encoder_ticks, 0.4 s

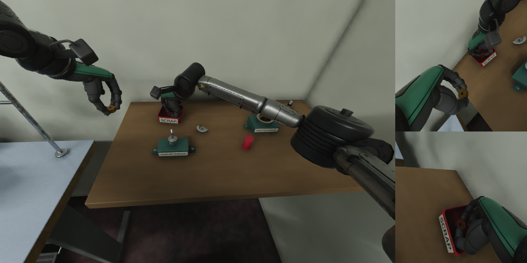R joints 88 20 -75 72 -119 59 -157, 669 9 865, 3 3 -100, 86 51 4, 10, tips 18 29 106, 18 63 108, 7 44 64, -10 42 57, -22 41 52. L joints 135 56 -113 110 88 -57 35, 555 162 988, 0 1 -100, -93 37 0, 16, tips 14 -31 124, 24 -61 125, 7 -63 126, -10 -43 56, -22 -42 51. Torso joints 180. Base. Camera 179 -13 1229, 72 -13 -68, -15 -99 3
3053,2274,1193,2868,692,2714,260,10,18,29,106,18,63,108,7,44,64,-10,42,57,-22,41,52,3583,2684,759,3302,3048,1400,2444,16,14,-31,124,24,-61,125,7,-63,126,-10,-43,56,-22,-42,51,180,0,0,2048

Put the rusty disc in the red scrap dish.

3053,2274,1193,2869,692,2714,260,11,18,28,106,18,64,108,7,45,65,-10,41,58,-21,41,52,3583,2684,759,3302,3048,1400,2444,1,16,-46,119,23,-54,123,7,-57,124,-10,-43,56,-21,-42,51,180,0,0,2048
